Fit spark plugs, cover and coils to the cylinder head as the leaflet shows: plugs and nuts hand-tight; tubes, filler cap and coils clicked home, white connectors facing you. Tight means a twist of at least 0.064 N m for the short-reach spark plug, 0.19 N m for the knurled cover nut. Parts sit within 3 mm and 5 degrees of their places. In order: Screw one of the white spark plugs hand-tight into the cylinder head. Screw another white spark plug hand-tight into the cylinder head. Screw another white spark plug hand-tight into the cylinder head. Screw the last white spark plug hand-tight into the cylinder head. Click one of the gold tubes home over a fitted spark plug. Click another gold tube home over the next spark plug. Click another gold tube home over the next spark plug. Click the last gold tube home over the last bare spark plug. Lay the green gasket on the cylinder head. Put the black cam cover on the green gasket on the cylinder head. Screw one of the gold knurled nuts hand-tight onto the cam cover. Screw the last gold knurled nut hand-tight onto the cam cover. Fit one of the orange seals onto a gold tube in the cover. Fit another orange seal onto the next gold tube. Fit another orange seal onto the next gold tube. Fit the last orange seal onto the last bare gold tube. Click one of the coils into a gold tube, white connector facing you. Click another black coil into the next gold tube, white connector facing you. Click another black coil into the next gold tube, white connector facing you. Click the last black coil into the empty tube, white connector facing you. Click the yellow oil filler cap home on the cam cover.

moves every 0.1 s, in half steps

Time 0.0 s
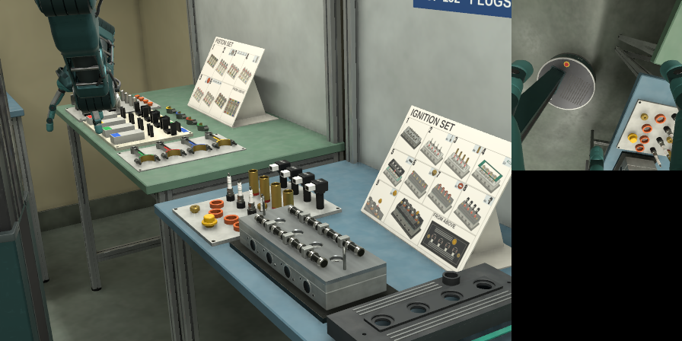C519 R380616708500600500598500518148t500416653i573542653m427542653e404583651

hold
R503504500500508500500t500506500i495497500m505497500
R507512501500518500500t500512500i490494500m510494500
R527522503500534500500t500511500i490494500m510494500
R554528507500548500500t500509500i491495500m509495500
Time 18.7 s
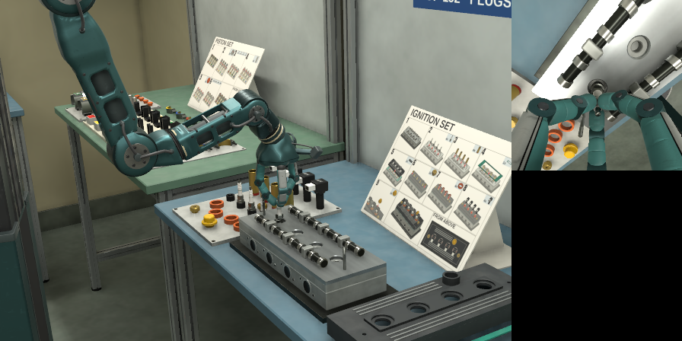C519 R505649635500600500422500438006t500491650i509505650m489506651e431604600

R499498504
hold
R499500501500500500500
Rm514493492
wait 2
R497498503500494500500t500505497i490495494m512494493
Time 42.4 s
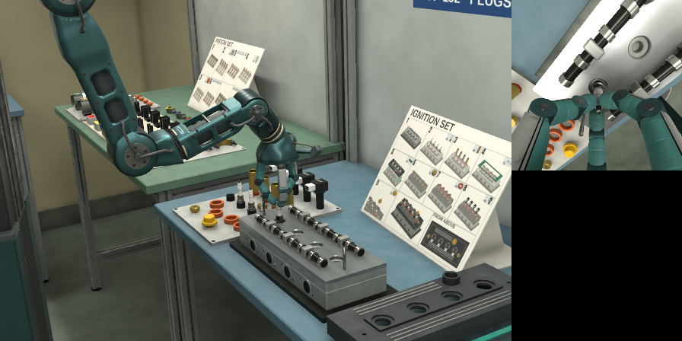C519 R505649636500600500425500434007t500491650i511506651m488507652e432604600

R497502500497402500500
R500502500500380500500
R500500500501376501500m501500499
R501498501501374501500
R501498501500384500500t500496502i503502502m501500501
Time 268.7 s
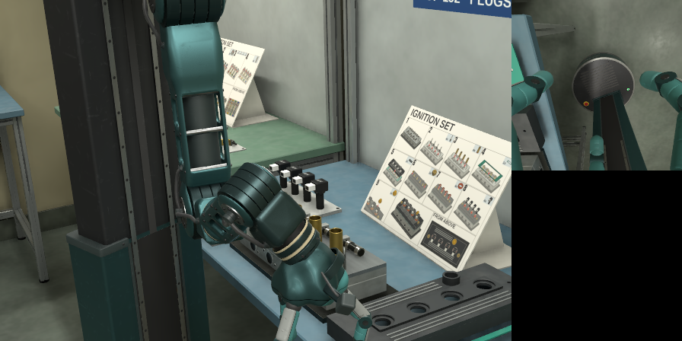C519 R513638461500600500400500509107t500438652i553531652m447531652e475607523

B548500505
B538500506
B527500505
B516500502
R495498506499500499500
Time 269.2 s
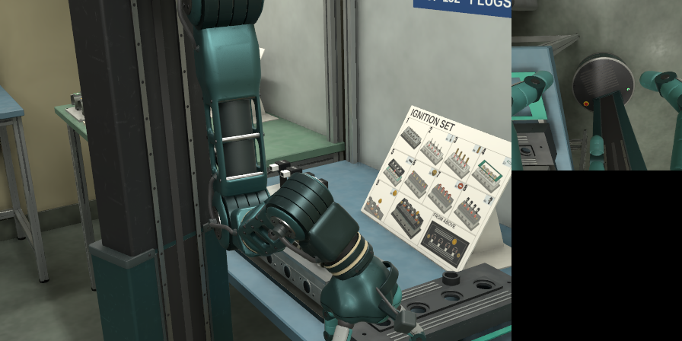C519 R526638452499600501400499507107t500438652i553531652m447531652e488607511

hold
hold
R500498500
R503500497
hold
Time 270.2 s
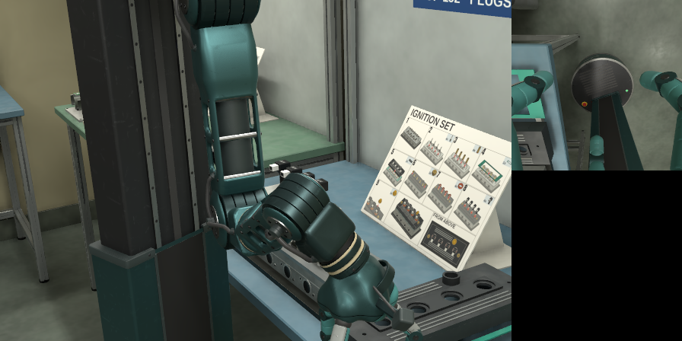C519 R525639452500600500400500502107t500438652i553531652m447531652e488607511

R517534502500456503500
R527544506500444503500
R544548511501436501500
R559546516501434501500
R570546519500434500500
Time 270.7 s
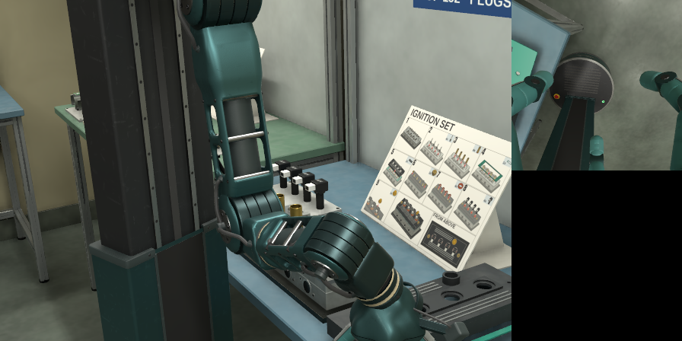C519 R536650455498600500413498451107t500438652i553531652m446531652e492606505

R576546519501436499500
R579544521501436499500
R580542523503436500500
R579540524503436500500
R577536523501436499500
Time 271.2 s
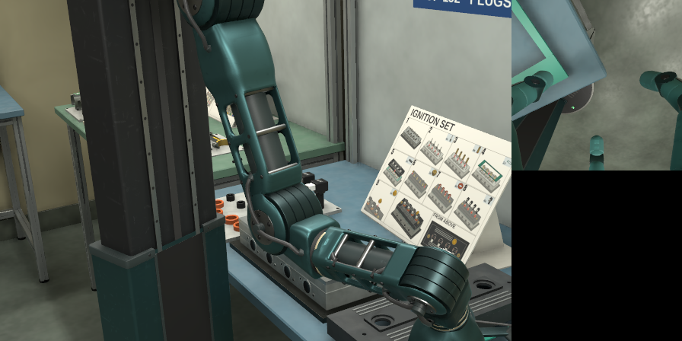C519 R557662460498600500455499411107t500438652i553531652m446531652e505602495

R573532524501436499500
R569526526503436500500
R562520527503436500500
R553512528503436500500
R546506529503436500500
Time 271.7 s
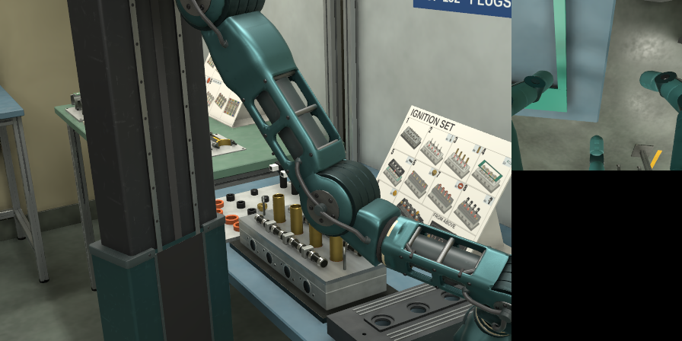C519 R573667467497600500511501401107t500438652i553531652m446531652e524592488

R539502531503436500500
R532500533503436500500
R527500533501434499500
R522498535501434499500
R518498536501436499500
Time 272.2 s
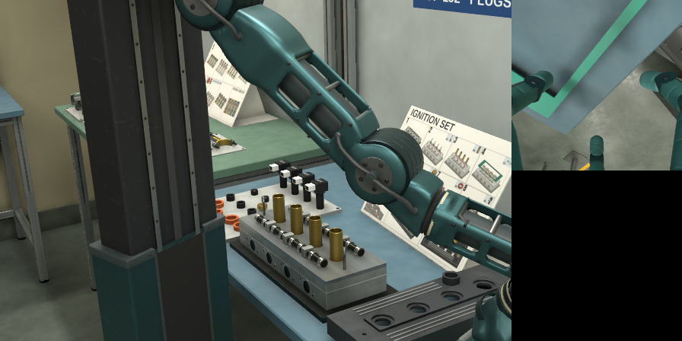C519 R581667476498600501565502424107t500438652i553531652m446531652e540581489

R518498536503436497500
R515498536501436499500
R514498535501436499500
R514498535501436499500
R513500536501436499500
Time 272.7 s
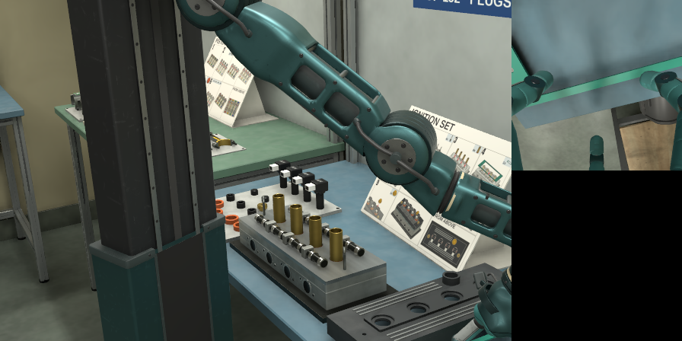C519 R585667485499600501596501472107t500438652i553531652m446531652e547577496

R513500536500436500500
R510500536500436500500
R511500535500436500500
R506502535500434500500
R507500534500434500500
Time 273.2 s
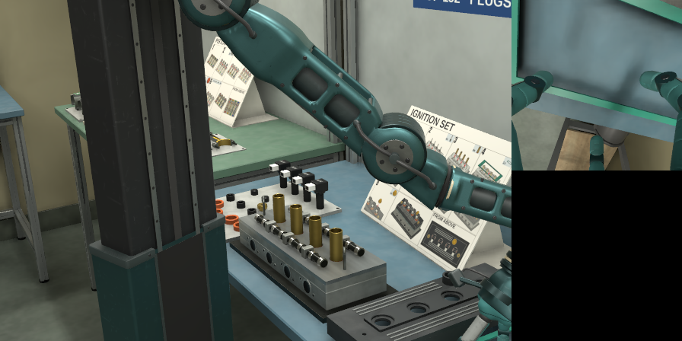C519 R587667494499600501595501531107t500438652i553531652m446531652e547581507

R503500532499436499500
R501498531500436497500
R497502527499436499500
R497502521499438499500
R496502516499450499500
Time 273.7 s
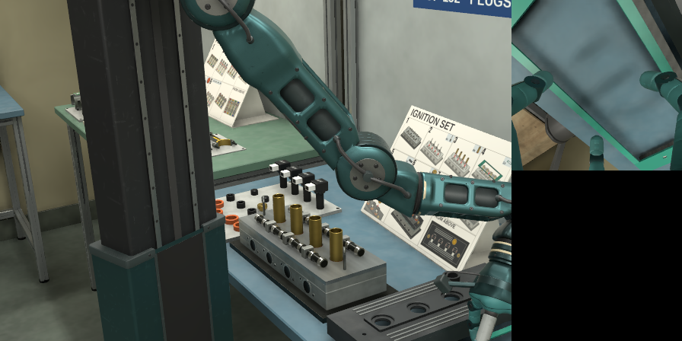C519 R587667501499600500564501577107t500438652i553531652m446531652e537590516

R496502510500464497500
R499502504501480499500
hold
R501500501500500500500
hold
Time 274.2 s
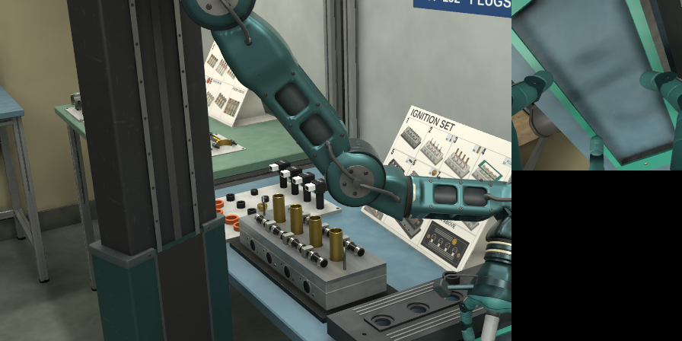C519 R587668502500600500554500584107t500438652i553531652m446531652e533593517

R500502500
R494516500
R492532500
R493542502
R497538500t500499500i501501500m499501500
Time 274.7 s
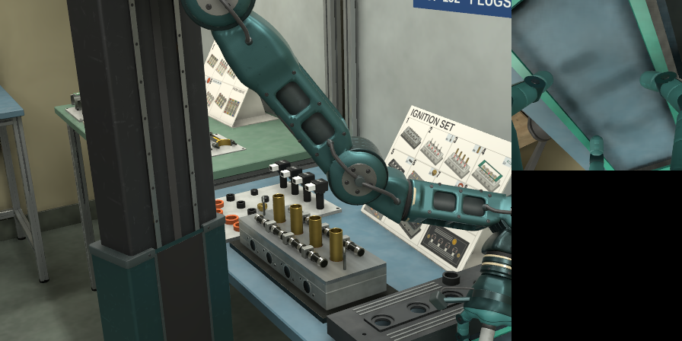C519 R586674502500600500554500584107t500438652i553531652m446531652e534592517

R500524500t500493500i506504500m494504500
R500510500t500488500i511506500m489506500
Rt500488500i511507500m489506500
R500498500t500491500i510506500
Rt500490499i512507499m494503499
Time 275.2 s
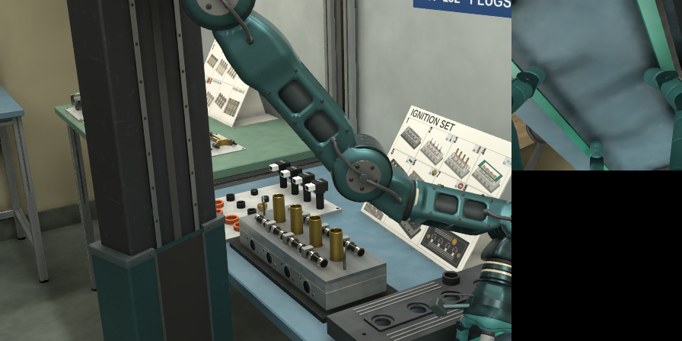C519 R586676502500600500554500584124t500428654i558533655m437536653e535591517

Rt500490498i514508497m494503499
Ri516509496m494503499
Ri517510494m494504498
Rt500491497i519511494m493504498
Rt500490497i521512493
R500498500t500489496i523513492m492504497
R500482500t500488496i524514491m492505497
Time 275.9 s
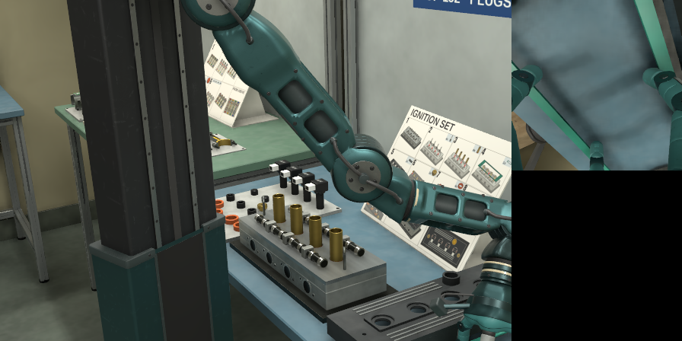C519 R586676502500600500554500584126t500426653i557533655m436537653e535591517

R500462500499502501500t500487496i526515490
R503442503500506503500i528516489m491505497
R509434505503514506500i530517487
R523450516506528508500i532518486
R537474531509540511500t500490497i534519484m491505496
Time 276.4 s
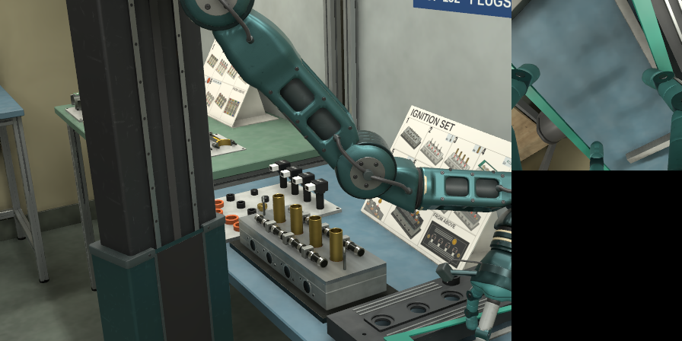C519 R589663504496600503566500575128t500423652i557533655m435537653e537590517

R543482556507546507500i536520483m490506496
R547480579504548498500t500491498i537521482
R537478595501546493500i539522481
R526478601500544492500i540523479m489506496
R512482604500542492500i542524478
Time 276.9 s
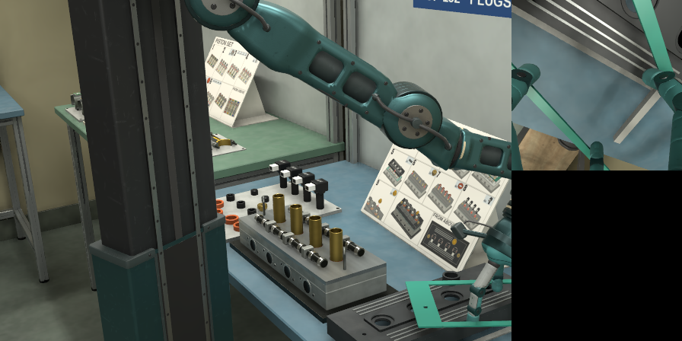C519 R599658527501600506591497542128t500423653i557533655m435537653e554573523

R508484606498540493500i544525476
R498490605498540496500m488507495
R491492606500540497500t500491497i545526475
R475498603500540500500
R465500602499538504500m487507495
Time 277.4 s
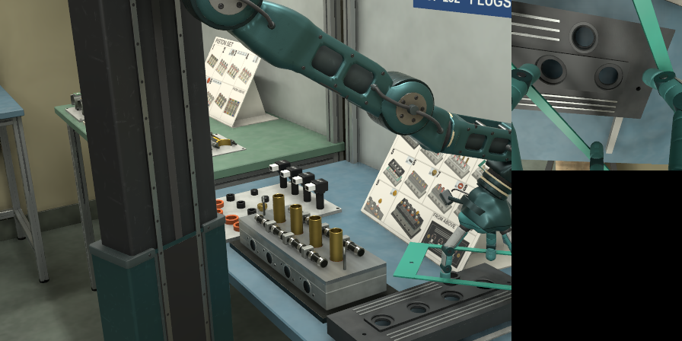C519 R596656554504600502600496506128t500423653i557533655m435537653e553571536

R454502596499538507500
R451500594499536507500m486508495
R444504590497534506500
R442504588499532504500m486508494
R435502584500530503500t500490497
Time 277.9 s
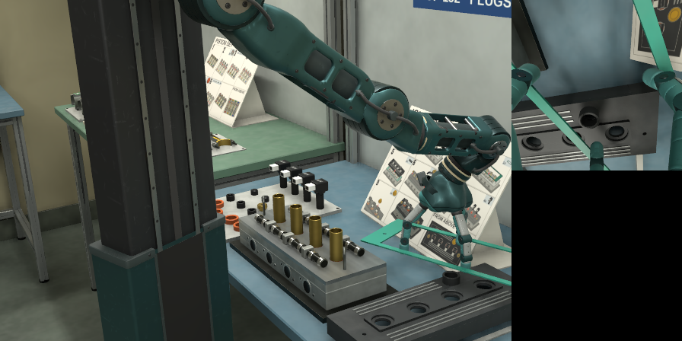C519 R582657578499600499597501475128t500423653i557533655m435537653e546576546

R431496580500530500500m485509494
R423490574500526500500
R420482568500524500500
R417474562501522499500m484509494
R416470555501518499500m484509493
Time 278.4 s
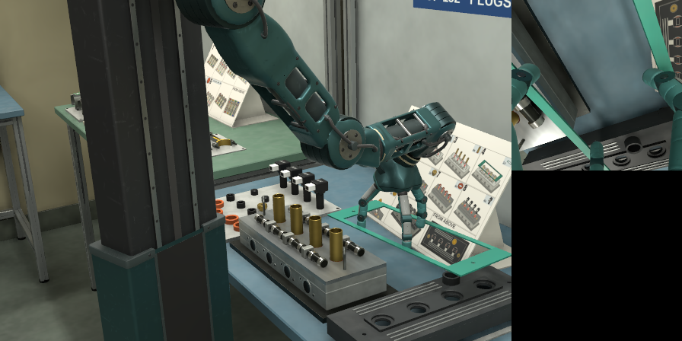C519 R562653597500600499588500453128t500423653i557533655m435537653e528589549

R413466550501516499500
R411460546501514501500m483510493
R409458539501510501500
R408460534501506501500
R403466530499504501500m482510492
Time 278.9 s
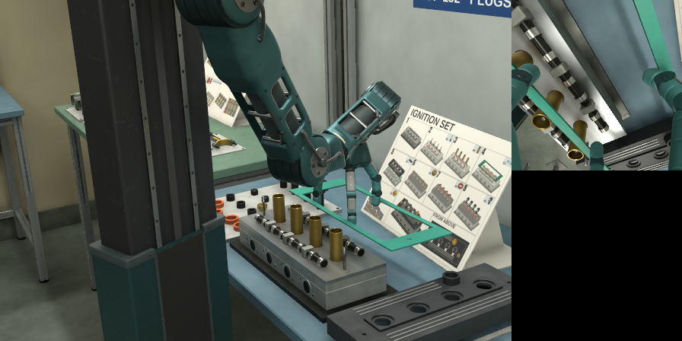C519 R539643608499600500584500445129t500423653i557533655m435537653e513596549

R401474528
R399486523
R400500519501498501500
R413514514503498500500m481511491
R434524509501498499500
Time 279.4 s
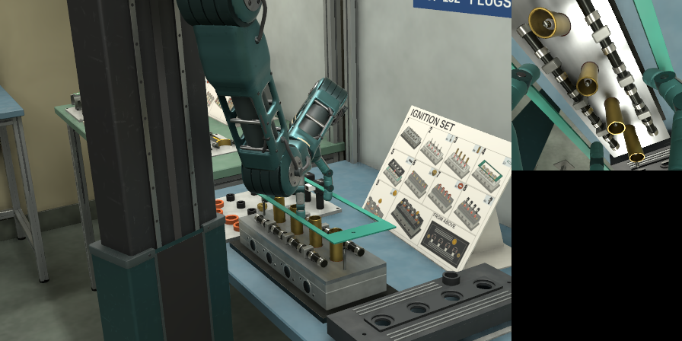C519 R514642614500600499584500445129t500423653i557533655m435537653e501600547

R463530504501498499500
R487532502
R500522500m480511491
hold
Rm480512490
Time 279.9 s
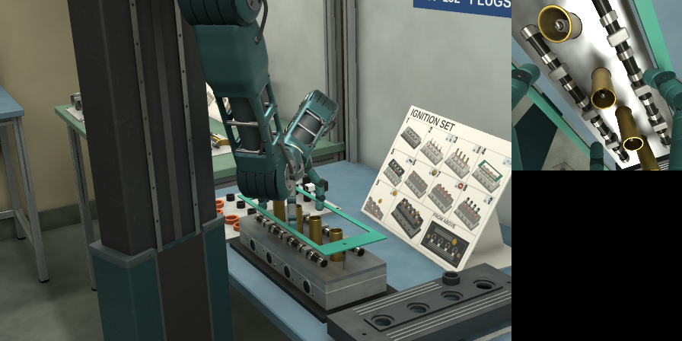C519 R511648614500600500584500446129t500423653i557533655m435537653e499601546

Rt500489496
Rm479512490
hold
Rm479512490
R499500499t500490497
R498502496m478513490
R498506496500500497500
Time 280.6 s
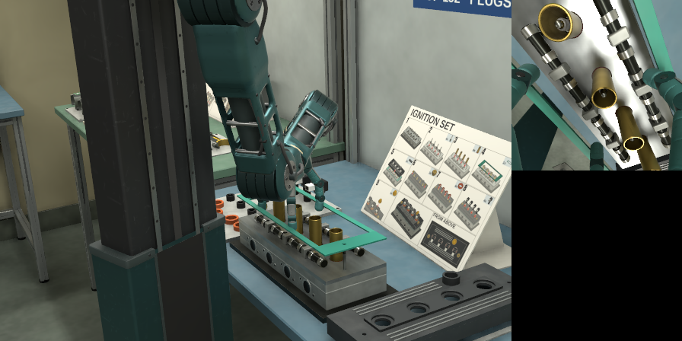C519 R511648614500600500584500446129t500423652i557533655m435538653e499601545

R500510497
R499512499
R500514500t500491497
R500514500m478513490
R500512500
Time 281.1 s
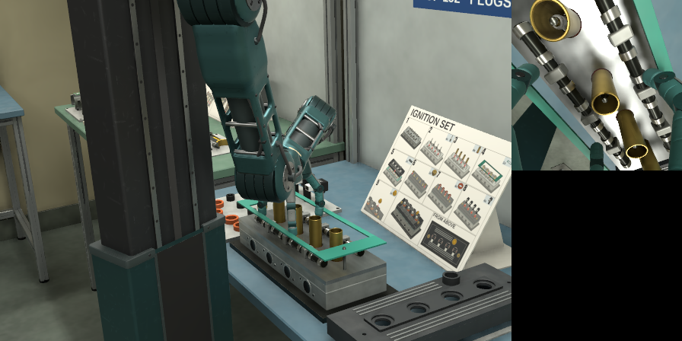C519 R511651614501600500584499446129t500423652i557533655m434538653e498602545

R499508499
Rt500492498m478513489
hold
R500500500
hold
R500498500t500506500i513507495m497502498
R500496500t500512500i505503497m506496499
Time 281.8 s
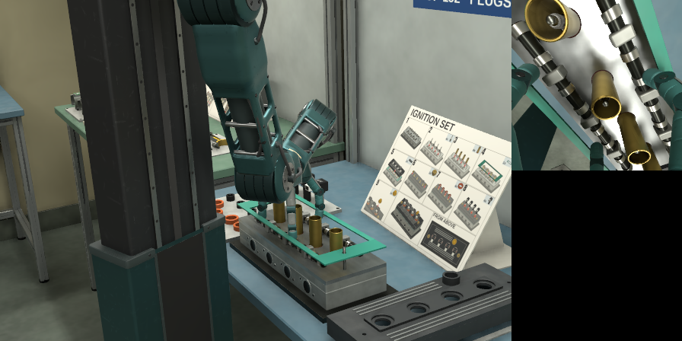C519 R511652614501600500584499446129t500423652i556533655m434538653e498602544

R500494500t500510500i503501497m509495499
Rt500504500i497498500m509495500
R499496499t500501500i495497500
hold
R500500500t500501500
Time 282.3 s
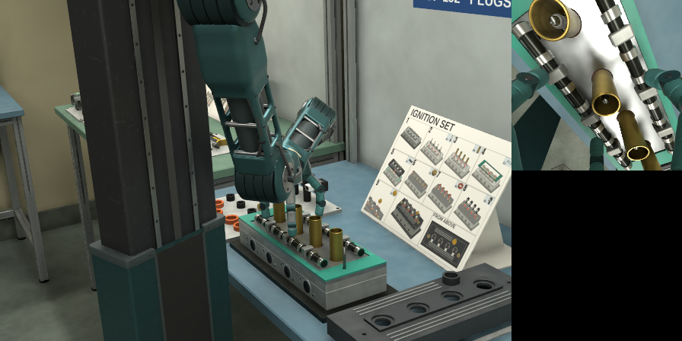C519 R511651613501600500584499446115t500434653i557533652m444532653e498602544

hold
Rt500509501i486492501m514492501
R500488500t500501500i498499500m501499500
R500466500t500500499i502501500m497502500
R512446487501506501500t500497499m493504499
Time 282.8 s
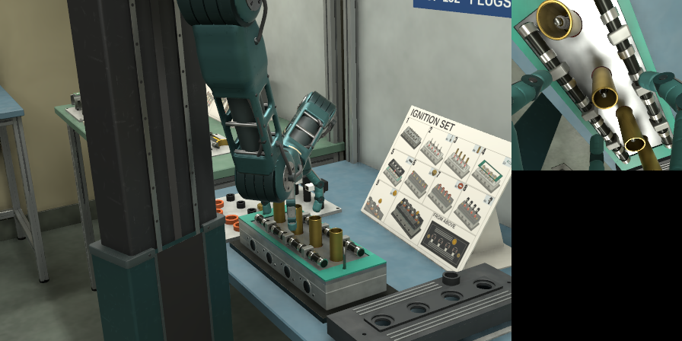C519 R511647614501600500584499445109t500436652i553531653m446531653e498602545

R534438466503518503500
R557446444504528504500t500505501i494496500m505497500
R577462426503530503500t500511500i490494500m510494500
R588482415501528501500t500511500i490494500m510494500
R590498412500526500500t500502500i498499500m502499500
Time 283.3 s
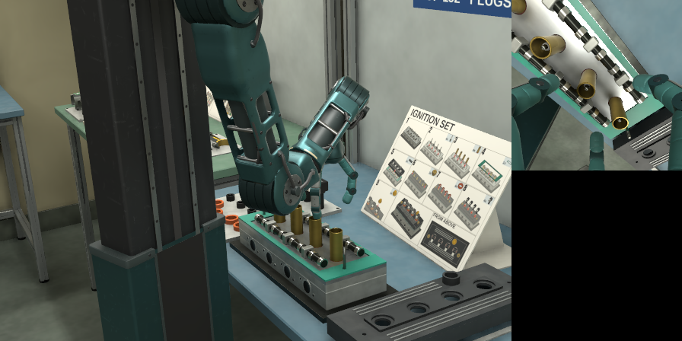C519 R528637596499600504569503428090t500446652i546526653m454527653e501604536

R587516412500524497500t500509500i487492499m513493499
R585532415498522496500t500497500i498499500m503498500
R582542415497518497500t500500499
R580546414497516497500t500501500m497502500
R579548412497516497500
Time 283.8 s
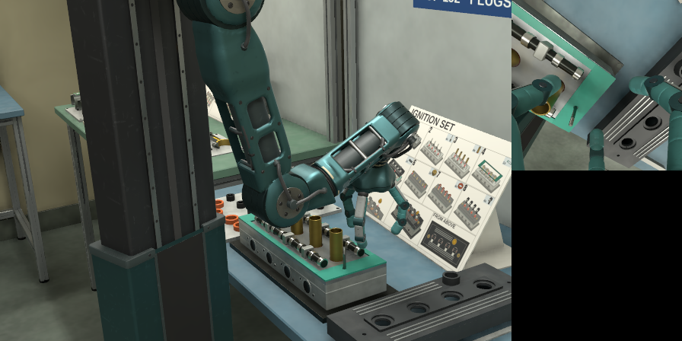C519 R550646574501600503555502416084t500448652i543525653m457525652e502605527

R578550414496514499500
R576550415496512499500
R573550415496510502500
R561546428496508502500
R542540449
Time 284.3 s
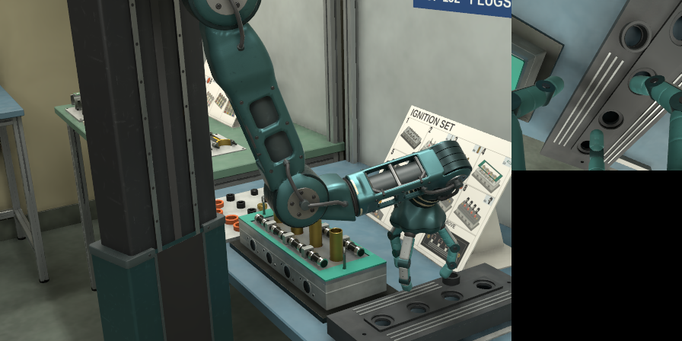C519 R567658553500600501547501412084t500450653i543525653m457525652e510603523

R523528472497502500500
hold
R503502497
hold
hold
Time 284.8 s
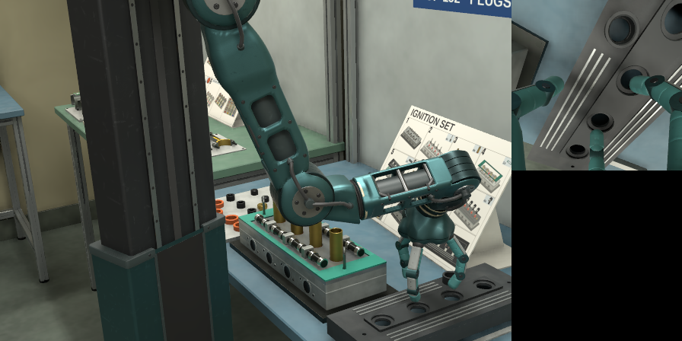C519 R569661551500600500546500411084t500450653i543525653m457525652e513603523

R500512500
R500526500
R500530500
R500526500
R500522500
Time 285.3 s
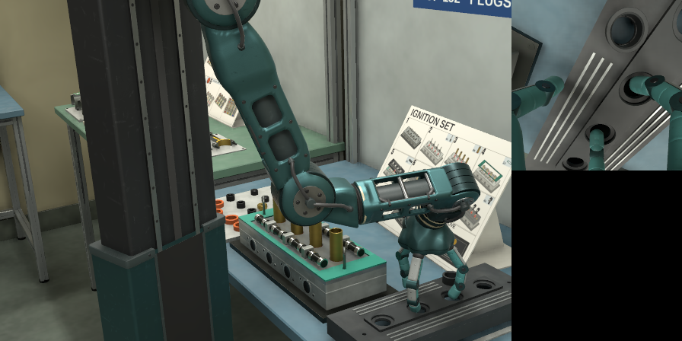C519 R569667551500600500546500411084t500450653i543525653m457525652e513602523

R500518500t500503500i498499500m502499500
R501512499t500501500i496497500m504498500
R500508500i496498500m504498500
R500506500i496497500m504498500
R500504500i496497500m504498500
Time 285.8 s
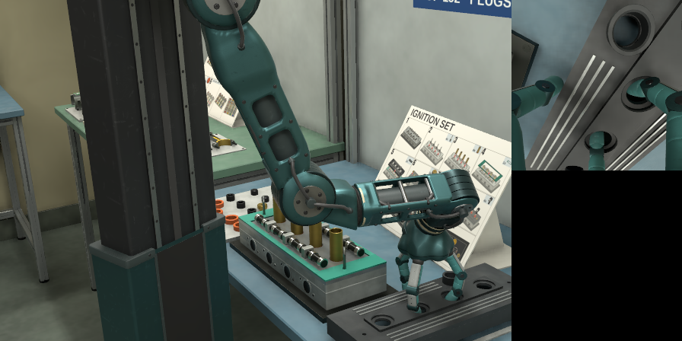C519 R569669551500600500546500411077t500450653i538522653m461522652e513602523

Ri496497500m504498500
R500502500i501500500m504498500
Ri499499500m501500500
Rt500507499i492496498m506496499
Rt500512498i485491496m512493497
Rt500515497i482490495m517490495
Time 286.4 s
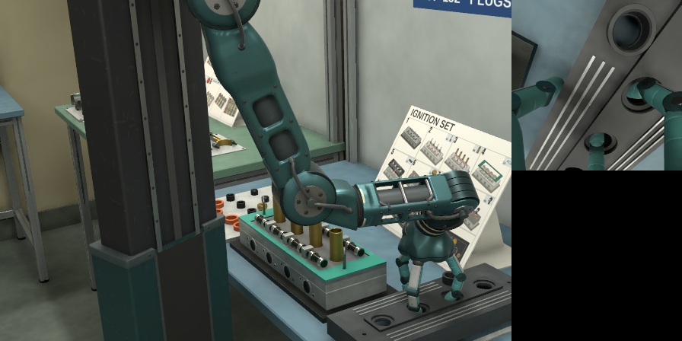C519 R569670551500600500546500411070t500451652i535520652m465520652e513602523

hold
Rt500515498i485491496m514491496
Rt500514498i486491496
Ri487491496
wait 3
R500494500i487491496m513491496
Ri487491496m513491496
Ri487490496m513491496
Ri487490496m513491496
Ri487490496m513490496
Ri487490496m513490496
R500486500i487490495m513490496
